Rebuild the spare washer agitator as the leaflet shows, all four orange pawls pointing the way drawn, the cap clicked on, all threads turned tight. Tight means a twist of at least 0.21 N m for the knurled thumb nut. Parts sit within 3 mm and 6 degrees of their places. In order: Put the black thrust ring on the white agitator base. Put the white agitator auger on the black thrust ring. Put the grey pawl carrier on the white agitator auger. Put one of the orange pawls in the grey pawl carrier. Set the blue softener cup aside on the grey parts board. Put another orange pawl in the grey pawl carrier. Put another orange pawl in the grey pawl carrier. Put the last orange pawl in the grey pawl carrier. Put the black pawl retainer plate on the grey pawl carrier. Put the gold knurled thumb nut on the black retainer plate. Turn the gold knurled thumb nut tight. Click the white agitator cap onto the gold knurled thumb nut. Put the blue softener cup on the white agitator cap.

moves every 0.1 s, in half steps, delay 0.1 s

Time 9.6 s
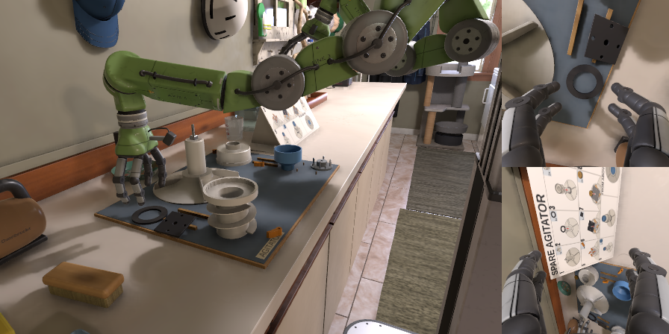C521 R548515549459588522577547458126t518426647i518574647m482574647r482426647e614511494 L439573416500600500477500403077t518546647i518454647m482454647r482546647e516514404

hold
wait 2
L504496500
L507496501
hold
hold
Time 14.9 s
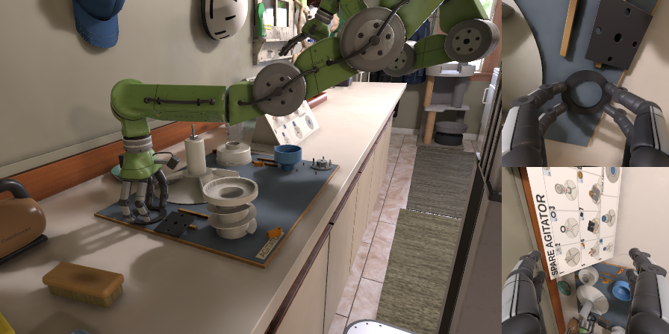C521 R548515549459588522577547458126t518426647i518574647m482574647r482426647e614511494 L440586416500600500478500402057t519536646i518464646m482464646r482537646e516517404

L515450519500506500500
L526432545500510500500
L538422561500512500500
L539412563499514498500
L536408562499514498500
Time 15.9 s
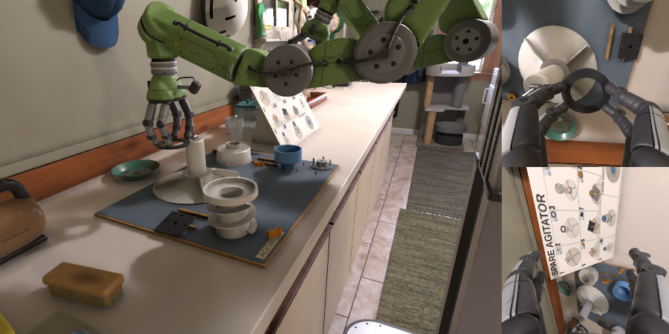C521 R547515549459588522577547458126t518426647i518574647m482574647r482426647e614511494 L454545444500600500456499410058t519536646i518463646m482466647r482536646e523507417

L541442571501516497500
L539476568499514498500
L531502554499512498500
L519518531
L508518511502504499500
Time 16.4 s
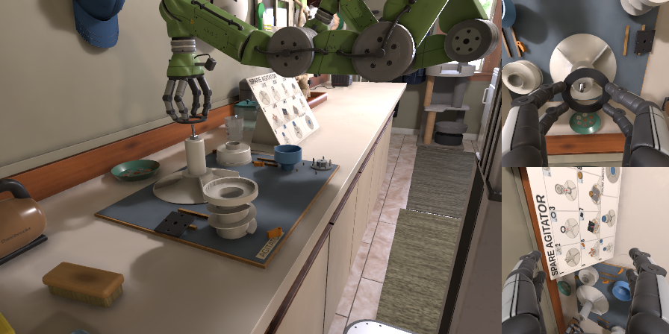C521 R548515550459588522577547458126t518426647i518574647m482574647r482426647e614511494 L463540459500600499446499416058t519536646i518463646m482466647r482536646e526503424

L503512501
hold
hold
L504498498
hold
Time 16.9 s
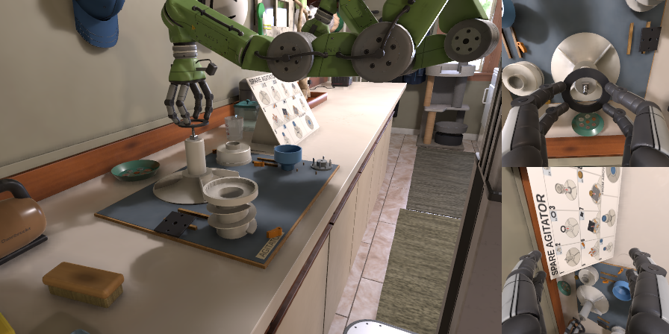C521 R548515549459588522577547458126t518426647i518574647m482574647r482426647e614511494 L463542459501600500445500416058t519536646i518463647m482466647r482536646e526504424

hold
hold
hold
L501498497
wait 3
L502504499
L500508500501500502500
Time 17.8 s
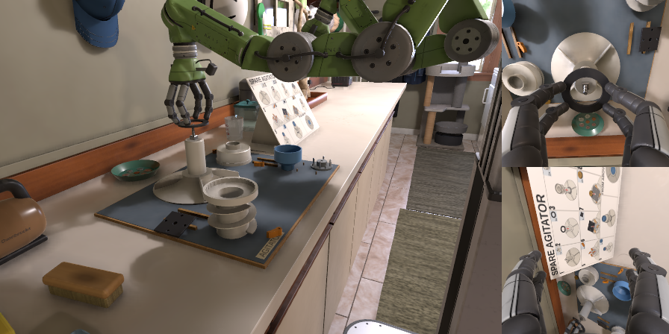C521 R548515550459588522577547458126t518426647i518574647m482574647r482426647e614511494 L462542459501600500445500416058t519536646i518463647m482466647r482536646e526504424

L500512500
L502518499e500508500
L502528499e504510498
L502538499
L504544498
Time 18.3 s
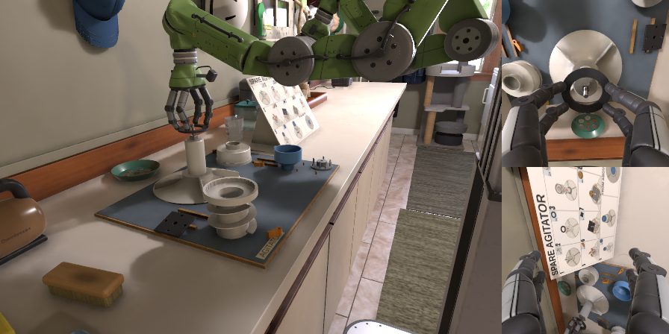C521 R548515550459588522577547458126t518426647i518574647m482574647r482426647e614511494 L462548460500600500445500416058t519536646i518463647m482466647r482536646e527508424

L503546496
L501548497
L503552496
L503546496
L504540498
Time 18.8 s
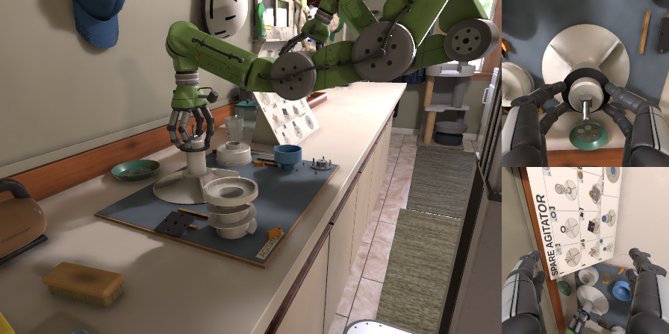C521 R548515550459588522577547458126t518426647i518574647m482574647r482426647e614511494 L462561460500600500445500416058t519536646i518463647m482466647r482536646e528515423

L504528498
L503518496
L503510496
L504506498
hold
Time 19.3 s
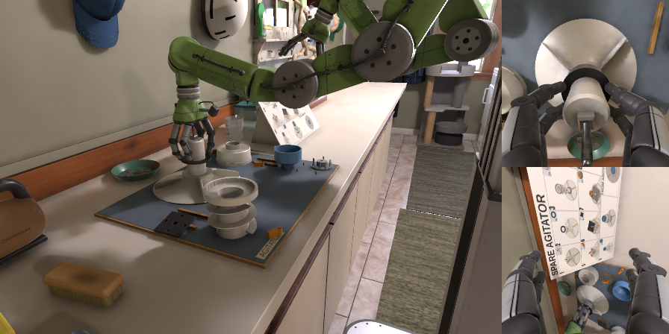C521 R548515550459588522577547458126t518426647i518574647m482574647r482426647e614511494 L462567460500600500445500416058t519536646i518463647m482466647r482536646e529518423

L503500496
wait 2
Lt500482496i500527493m500524493r500476494
Lt500492499i500514498m500511498r500489499
Lt500504500i500498500m500495500r500503500
Lt500509500i500492500m500489500r500509500
Lt500510500i500491500m500487500r500510500
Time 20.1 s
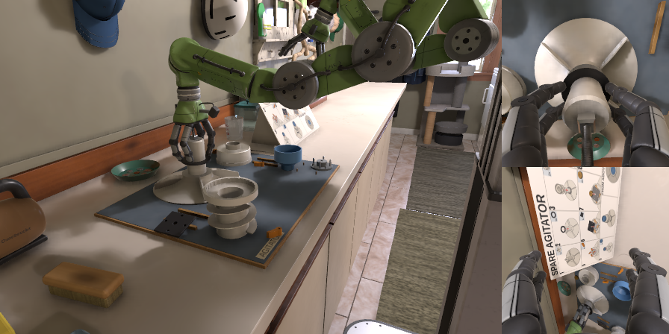C521 R548515550459588522577547458126t518426647i518574647m482574647r482426647e614511494 L462568460500600500445500416062t519539646i518461647m482463647r482538646e529518423

Lt500506500i500493500m500491500
Lm500497500r500503500
hold
L502480499
L502448499
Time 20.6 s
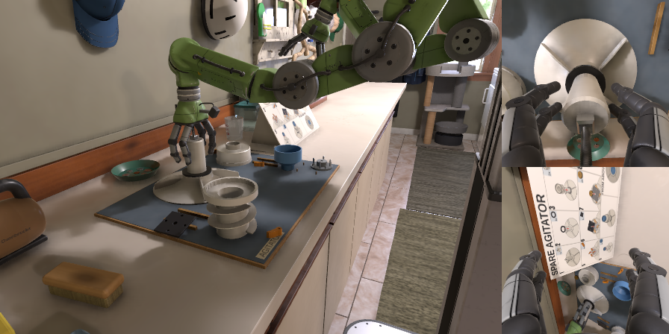C521 R547515550459588522577547458126t518426647i518574647m482574647r482426647e614511494 L462566460500600500445500416075t519545646i518455647m482454647r482545646e529517423

L504426498
L504420498
L502426499
L502434499
L502446499
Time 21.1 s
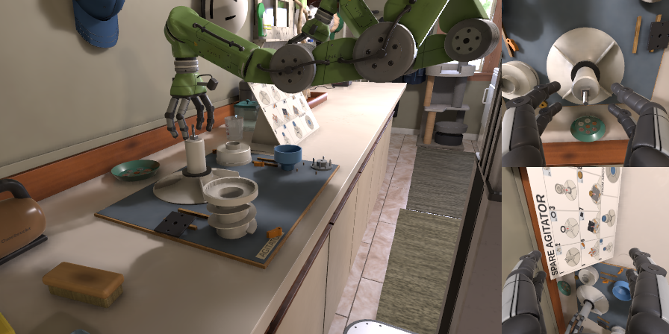C521 R548515549459588522577547458126t518426647i518574647m482574647r482426647e614511494 L462547460500600500445500416075t519545646i518455647m482454647r482545646e527508424

L502456499
L502470499
L502484499
hold
hold
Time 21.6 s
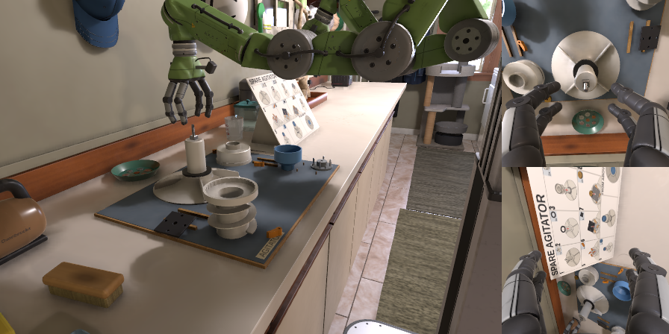C521 R548515550459588522577547458126t518426647i518574647m482574647r482426647e614511494 L462540460500600500445500416075t519545646i518455647m482454647r482545646e526503424

hold
L512500475500492500500t500505500i500494500m500495500r500505500
L523500451500486500500t500511500i500489500m500489500r500511500
L533504427500482500500t500516500i500484500m500484500r500516500
L539506413500478500500t500518500i500483500m500482500r500518500
L543510404501476502500i500487500m500487500r500513500
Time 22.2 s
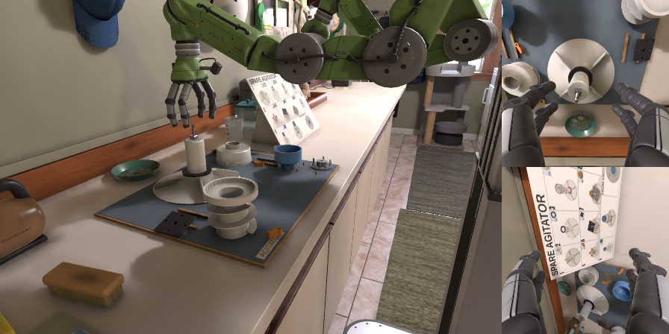C521 R547515550459588522577547458126t518426647i518574647m482574647r482426647e614511494 L467541449499600500455500411101t519559647i518442647m482442647r482558647e534507415

L545514403500474504500t500508500
L545518403500474504500r500503500
L543520404500474504500t499500500
L543524404500474504500t500499500
L543524404500472504500t500499500
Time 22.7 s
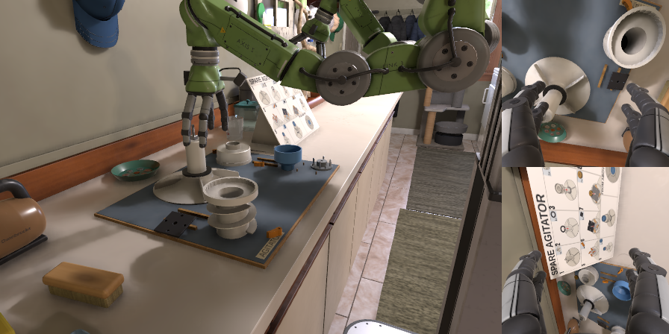C521 R548515549459588522577547458126t518426647i518574647m482574647r482426647e614511494 L478545423494600502477500403122t518569647i518432647m482432647r482569647e551516402

L544526406500474504500
L542526409499476503500
L537524421498478496500
L529524436499480489500
L514526463497488486500
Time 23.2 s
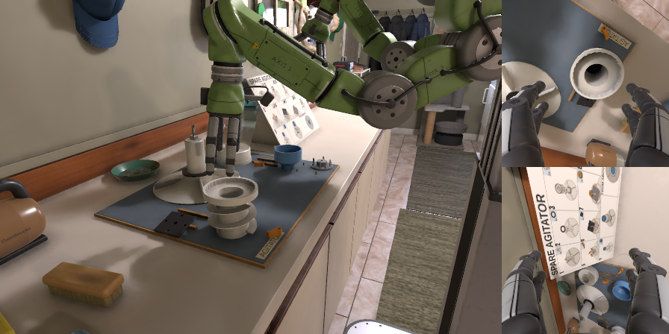C521 R548515549459588522577547458126t518426647i518574647m482574647r482426647e614511495 L489552400492600501499501400121t519569647i518432647m482432647r482569647e563522395

L504526486497494486500
L501518497
Le511462499
L504500500500500500500
hold
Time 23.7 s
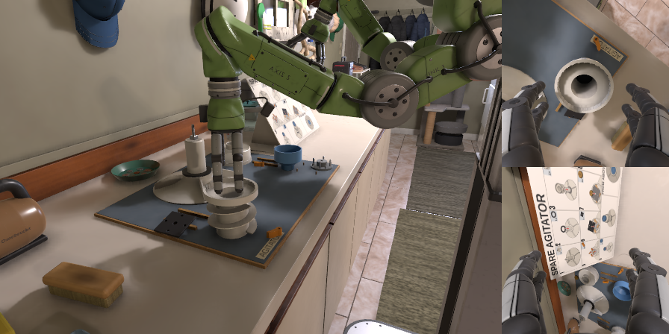C521 R547515549459588522577547458126t518426647i518574647m482574647r482426647e614511494 L490557397500600500503500400121t519569647i518432647m482432647r482569647e562522395

Le509460500
L502500499
Le509460500
hold
hold
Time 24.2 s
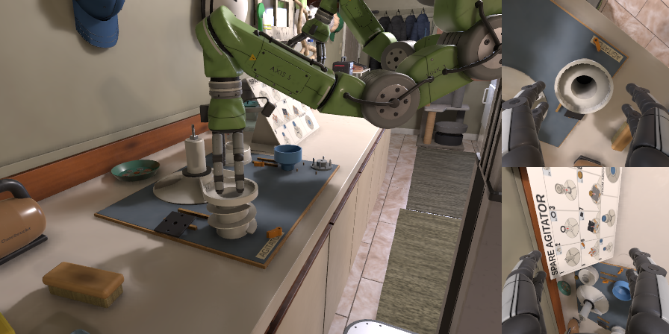C521 R548515549459588522577547458126t518426647i518574647m482574647r482426647e614511495 L490557397500600500504500400121t519569647i518432647m482432647r482569647e562522395

L500504500
L499510503
L501518502e498508501
L503524501e504508500
L502530499e508508498
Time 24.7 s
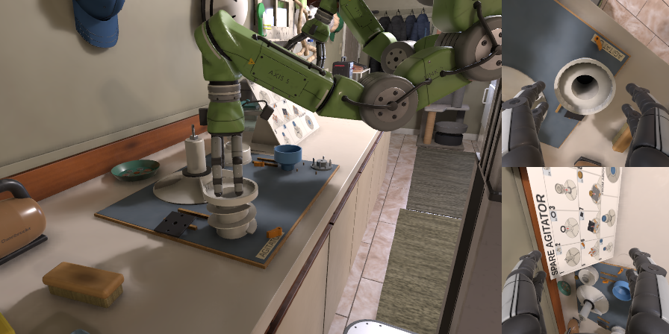C521 R548515549459588522577547458126t518426647i518574647m482574647r482426647e614511495 L489560398500600500504500400121t519569647i518432647m482432647r482569647e562524395

L502530499
L502524499
L502516499
L503510501e501500502
L502504499e503494501
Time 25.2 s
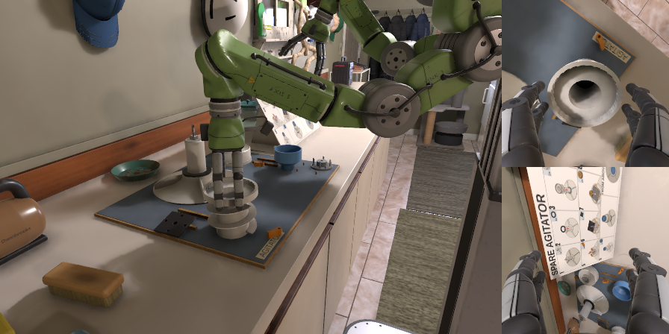C521 R548515549459588522577547458126t518426647i518574647m482574647r482426647e614511494 L489566398500600500504500400121t519569647i518432647m482432647r482569647e563526395

Le502494499
Re494508506
hold
hold
hold
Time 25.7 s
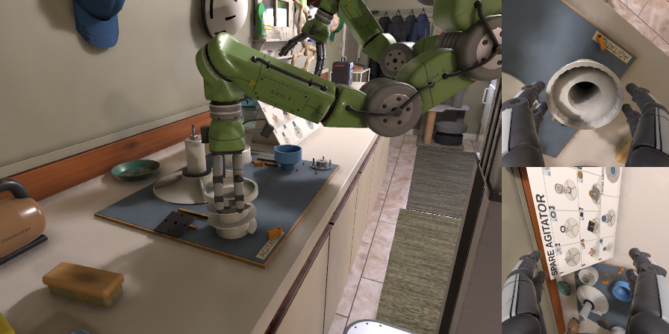C521 R548515549459588522577547458126t518426647i518574647m482574647r482426647e613512495 L489567398500600500504500400121t519569647i518432647m482432647r482569647e563526395

hold
Lt500495500i500504500m500504500r500495500
hold
Lt500496500i500504500r500495500
Lt500498500i500504500m500503500r500496500
Lt500498500i500504500m500504500r500495500
Lt500498500i500504500
Lt500497500i500504500m500503500r500495500
Lt500497500i500499500m500503500r500495500
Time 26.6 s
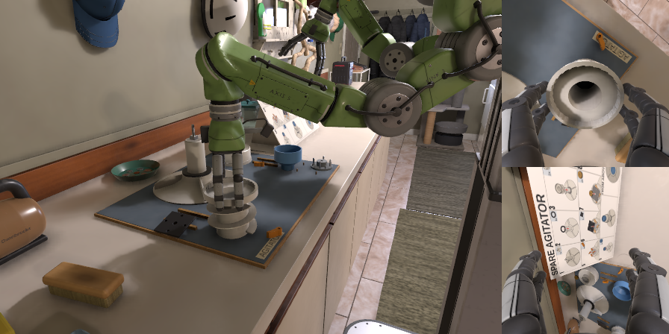C521 R548515549459588522577547458126t518426647i518574647m482574647r482426647e613512495 L489567398500600500504500400105t519560647i518439647m482440647r482559647e563526395

Lt500497500m500504500r500501500
Lt500497500r500501500
Lt499500500m500499500r500499500
Lt500491501i500516502m500514501r500483501
Lt500480501i500532501m500531500r500467500
Lt500471499i500543497m500543496r500457496
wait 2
Li500541498m500541497
Lr500458496
hold
L501488502
L500466504501502502500
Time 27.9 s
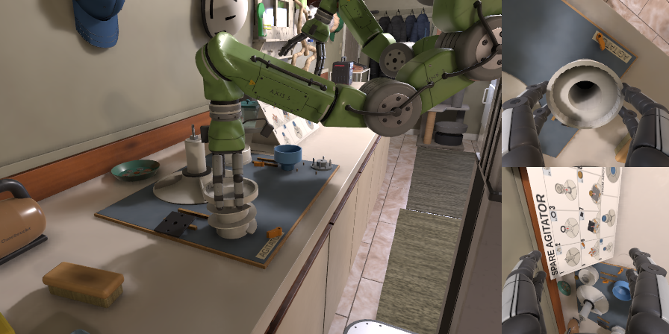C521 R548515549459588522577547458126t518426647i518574647m482574647r482426647e613512495 L489567398500600500504500400100t519557647i518441647m482443647r482557647e563525395

L493446524500506504500
L480438556502510508500
L470434575503512510500
L468428579502514512500
L470424575504516516500
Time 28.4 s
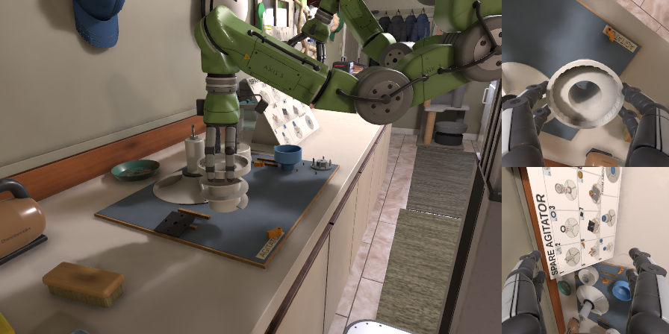C521 R548515549459588522577547458126t518426647i518574647m482574647r482426647e613512495 L484552410494600501496501400100t519557647i518441647m482443647r482556647e557518399

L473420572505518518500
L474418569506518519500e477468521
L475418568507518521500e476472522
L473420572507518517500
L470424575505518509500
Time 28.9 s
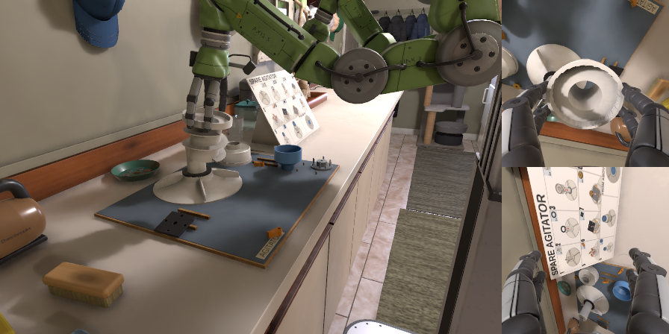C521 R548515549459588522577547458126t518426647i518574647m482574647r482426647e613512495 L475531430478597507479502402100t519557647i518441647m482443647r482556647e550510405

L464432581501518497500
L461446587496518488500
L462466584493516483500
L467490577492516481500
L477508558490512481500
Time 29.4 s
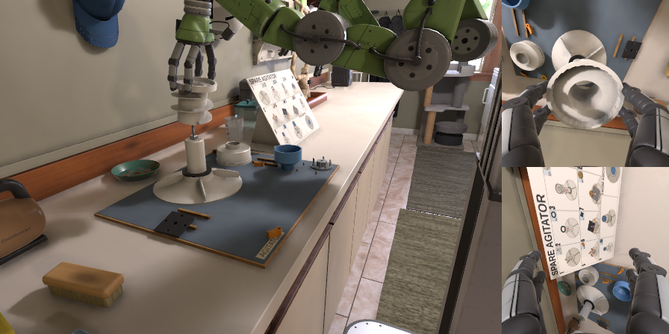C521 R547515550459588522577547458126t518426647i518574647m482574647r482426647e613512495 L465518453487599507464502407100t519557647i518441647m482443647r482556647e532491419

L488516532490508481500
L497516511492506486500
L502510499
L503502496
hold
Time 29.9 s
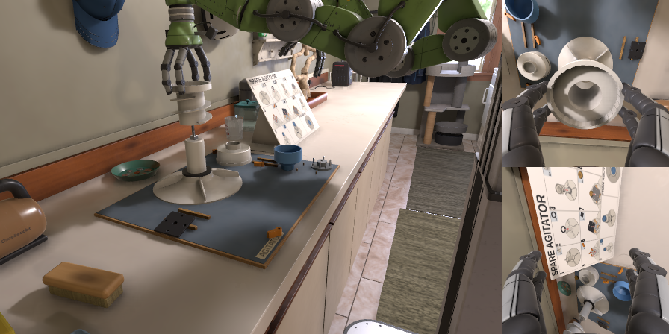C521 R548515550459588522577547458126t518426647i518574647m482574647r482426647e614512495 L463522459500600500458500409100t519557647i518441647m482443647r482556647e526485424

hold
hold
L502504499
L502508499
L503514496
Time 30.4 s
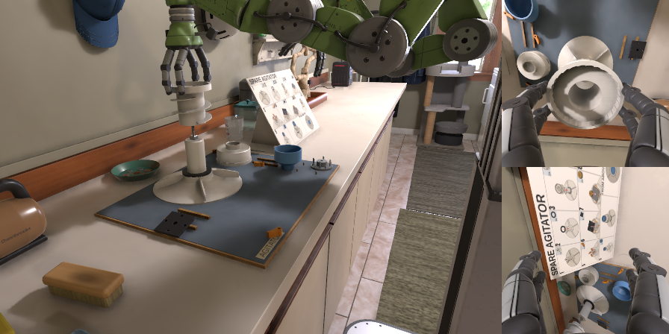C521 R547515550459588522577547458126t518426647i518574647m482574647r482426647e614512495 L462522459500600500458500409100t519557647i518441647m482443647r482556647e526486424

L503518496e498508501
L504530498e500510500
L504540498e502516499
L504546498500500500500
L502550499
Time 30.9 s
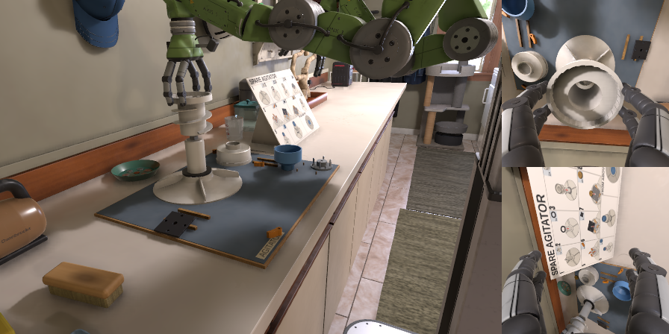C521 R548515549459588522577547458126t518426647i518574647m482574647r482426647e614512495 L462531459500600500458500409100t519557647i518441647m482443647r482556647e527491423

L502552499
L504552498
L504550498
L504550498
L504548498
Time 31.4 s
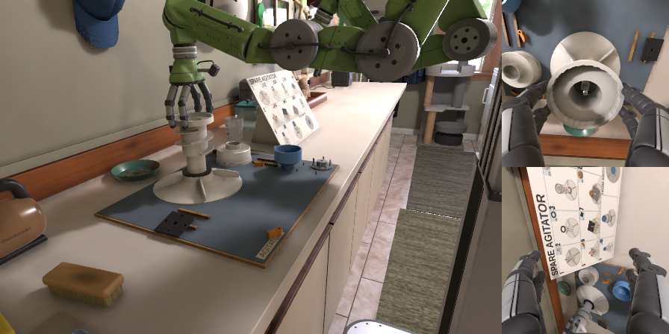C521 R547515550459588522577547458126t518426647i518574647m482574647r482426647e614512495 L462546459501600500458500409100t519557647i518441647m482443647r482556647e528501423

L504542498
L502532499
L502520499
L503510496
L503506496
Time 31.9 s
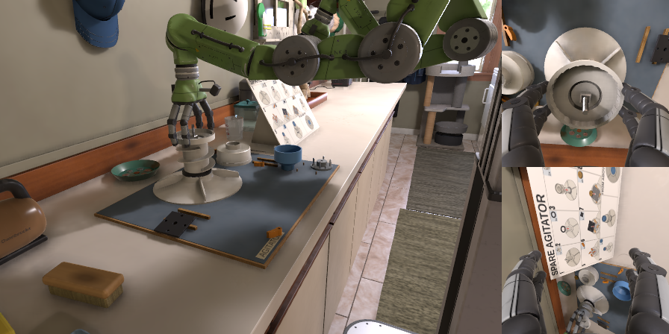C521 R547515550459588522577547458126t518426647i518574647m482574647r482426647e614512495 L462555459500600500458500409100t519557647i518441647m482443647r482556647e529506422

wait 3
Lt499479500i501531500m501531499r501468499
Lt500493501i500510501m500511501r500489501
Lt500501500i500499500m500499500r500501500
Lt500501500i500499500m500499500r500501500
Lt500502500i500499500m500499500r500502500
Lt500502500i500498500m500499500r500502500
Lt500507500i500495500m500495500r500505500
Lt500506500i500493500m500493500r500506500
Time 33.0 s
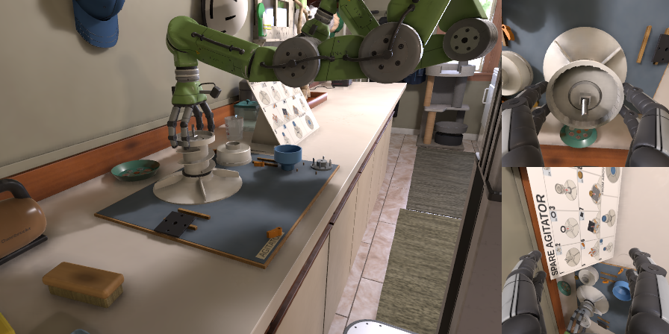C521 R548515550459588522577547458126t518426647i518574647m482574647r482426647e614512495 L462556459500600500458500409107t519561647i518438647m482440647r482560647e529507422

Lt499503500i500496500m500495500r500504500
Li500500499m500498500
L502496499i500503500
L502474499
L502450499
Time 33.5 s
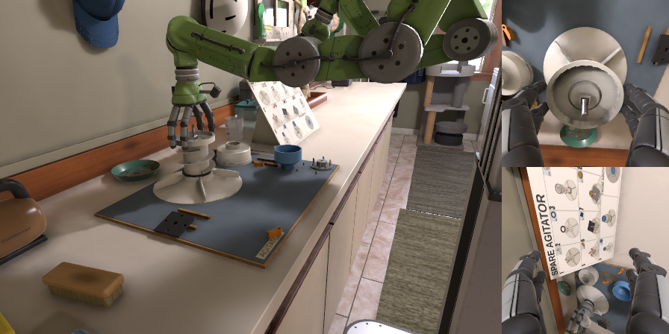C521 R548515550459588522577547458126t518426647i518574647m482574647r482426647e614512495 L462554459500600500458500409115t518565647i518435647m482434647r482565647e529506422

L504444498
L504450498
L504458498
L502468499
L502482499
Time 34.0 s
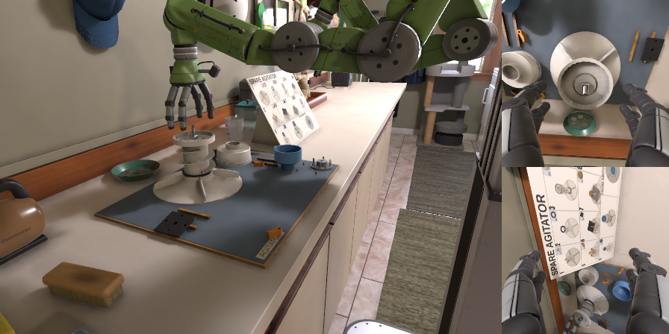C521 R548515550459588522577547458126t518426647i518574647m482574647r482426647e614512495 L463541459500600500458500409114t518565647i518435647m482434647r482565647e528499423

L502492499
hold
hold
hold
L524490503500516500500t500495500i500505500m500505500r500495500
L550482512500534500500t500490500i500511500m500511500r500489500
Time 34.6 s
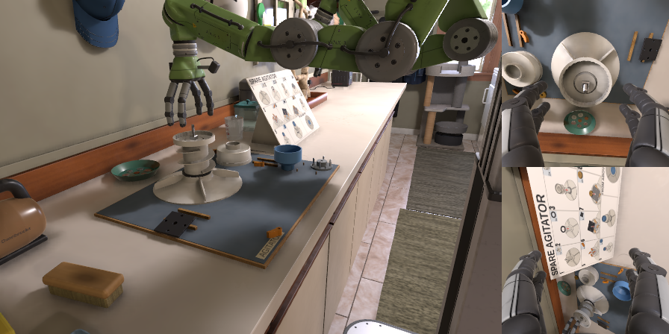C521 R547515550459588522577547458126t518426647i518574647m482574647r482426647e614512495 L464540460500600500454500411112t518564647i518436647m482435647r482564647e529498423

L577480520500542500500t500489500i500511500m500511500r500488500
L596486526500546500500t500492500i500511500m500511500r500488500
L607498529501552502500t500495500i500511500m500511500r500488500
L607510531501556502500t500496500i500511500m500511500r500488500
L605522530502560504500t500495500i500511500m500511500r500488500
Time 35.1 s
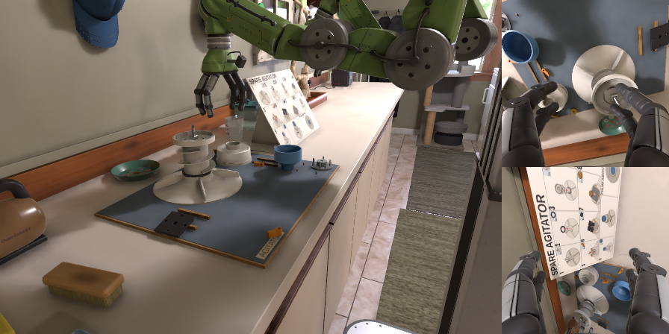C521 R548515550459588522577547458126t518426647i518574647m482574647r482426647e614511495 L488538467498600501420499440082t518551647i518453647m482453647r482545647e547500420

L604530528502562504500t500493500i500512500m500512500r500488500
L601536527501562502500t500491500i500512500m500512500r500488500
L598540526500564500500t500491500i500510500m500511500r500495500
L598544526496564497500t500491500i500505500m500505500r500495500
L598548526495564496500t500489500i500503500m500504500
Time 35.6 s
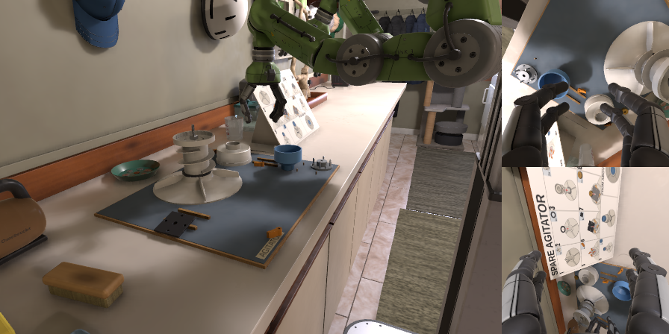C521 R548515550459588522577547458126t518426647i518574647m482574647r482426647e613511495 L515548475497600503400497494055t518539647i518468647m482468647r482532647e563507415

L597548527495564496500t500497499i500507499m500506499r500493499
L594548527495562496500t500489497i500519495m500519495r500482495
L596546526496560497500t500497500i500500499m500500499r500501500
L595546524499558498500i500495501m500495501r500505501
L596542526501554497500
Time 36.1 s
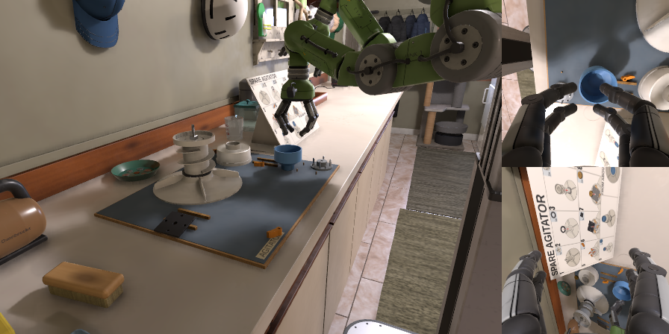C521 R548515550459588522577547458126t518426647i518574647m482574647r482426647e613512495 L540561482499600499413500550039t518530646i518475645m482475645r482526646e572512413

L595538524501550497500
L585528522502546499500
L571524518502542499500i500499500
L541522509502528499500
L514524501502514499500
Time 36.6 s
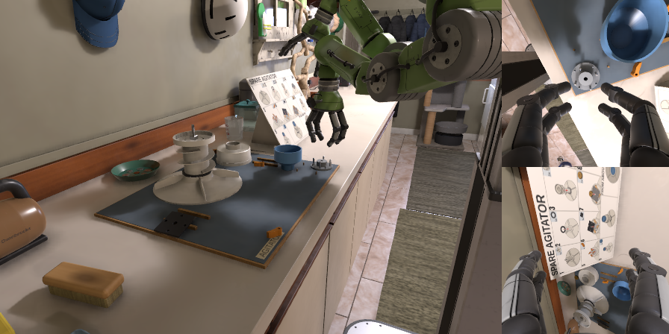C521 R548515550459588522577547458126t518426647i518574647m482574647r482426647e613512495 L560570488500600499439500580044t518530647i518470647m482470647r482529646e576516413

L499518498502506499500
L499510498
hold
hold
hold
L501504497
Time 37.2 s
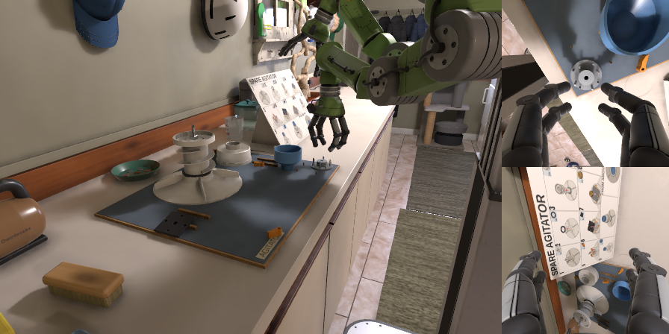C521 R548515550459588522577547458126t518426647i518574647m482574647r482426647e613512495 L560572488500600500442500581044t518530647i518470647m482470647r482529646e576517413

L500512500
L500522500
L499530498
L501536497
L501536497
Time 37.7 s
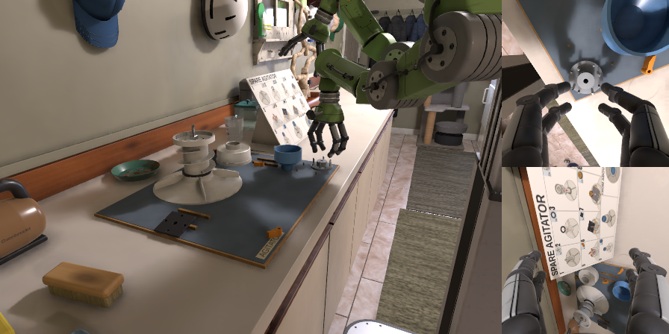C521 R548515550459588522577547458126t518426647i518574647m482574647r482426647e613512495 L560579488500600499441501581045t518530647i518470647m482470647r482529646e576520413

L501528497
L501520497
L501512497
L501506497
hold
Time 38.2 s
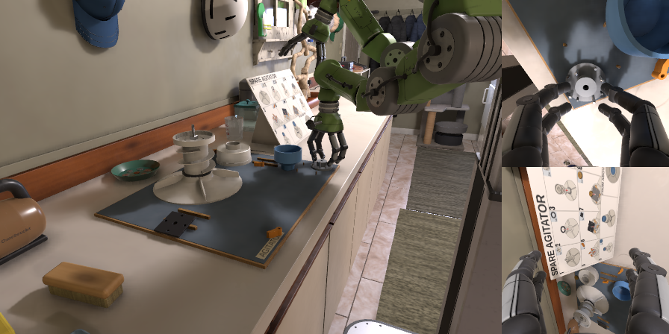C521 R548515550459588522577547458126t518426647i518574647m482574647r482426647e613512495 L560584488500600500442500581045t518530647i518470647m482470647r482529646e576522413

L502500499
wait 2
Lt500497500i500503500m500503500r500498500
Lt500491500i500508500m500508500r500492500
Lt500496500i500502500m500502500r500498500
Lt500494498i500508498m500508498r500492498
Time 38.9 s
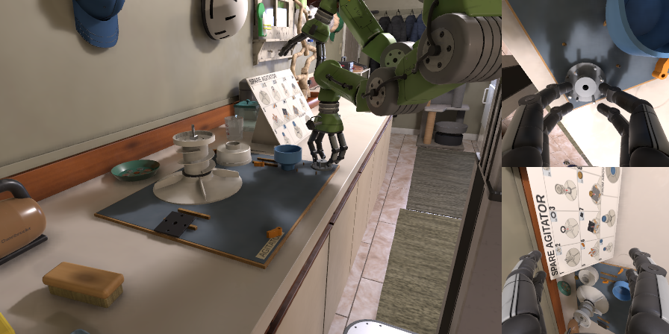C521 R548515550459588522577547458126t518426647i518574647m482574647r482426647e613512495 L560585489500600500442500581033t518524647i518475647m482475647r482525646e576522413

Lt500497500i500502500m500502500r500498500
Lt500495500i500504500m500504500r500496500
Lt500502501i500503501m500503501r500497501
Li500504500m500504500
Lt500496499i500505499m500504499r500496499
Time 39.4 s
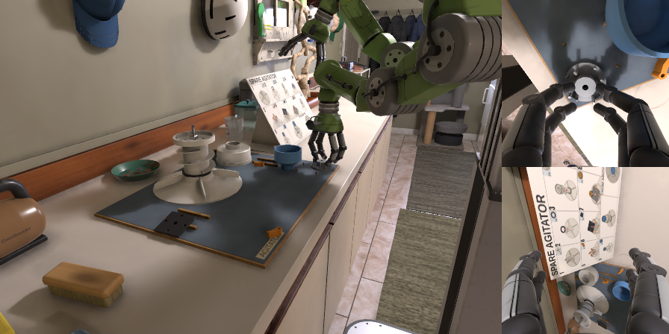C521 R548515550459588522577547458126t518426647i518574647m482574647r482426647e613512495 L560585489500600500442500581029t518523647i518478647m482480646r482520646e576522413

Lt500488497i500513496m500512496r500489496
Lt500482494i500520492m500519492r500481492
Li500522490m500517492r500482492
Lt500483494i500525490m500512495r500487495
Lt500484495i500521492m500506498r500494498
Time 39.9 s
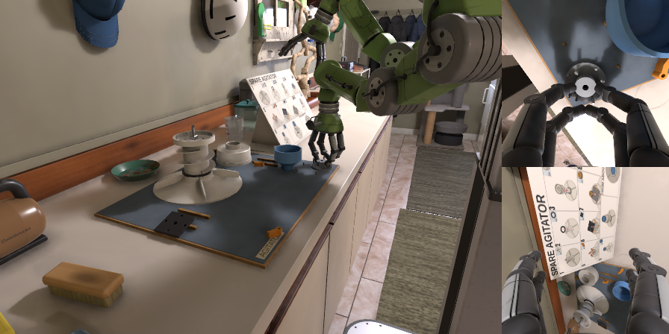C521 R548515550459588522577547458126t518426647i518574647m482574647r482426647e613512495 L560585489500600500442500581024t518520647i518480646m482494641r482506641e576522413

Lt500485495i500520493m500504499r500496499
Lt500487495i500518494m500503499r500498499
Lt500489496i500515495m500500501r500500501
L501494497t500492498i500511497m500497502r500504502
L501474497500496500500t500493498i500510497m500496502r500504502
L498448496501492502500t500494498i500509497m500495501r500505501
Re500498500 L485424492501484502500t500495498i500507498m500494501r500505501e496496505
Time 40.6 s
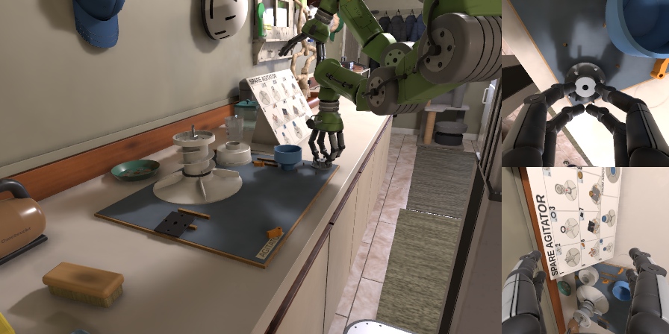C521 R548515550459588522577547458126t518426647i518574647m482574647r482426647e613512495 L560581489500600500440500580025t518520647i518479647m482491644r482510644e576520413

L469410489500476500500i500506499m500495502r500505502
L447410486499472498500i500509498m500498501r500502501
L430418481497470499500t500491497i500514495m500505498r500496498
L420430478501466502500t500489497i500517494m500508497r500492497
L412436475504462503500
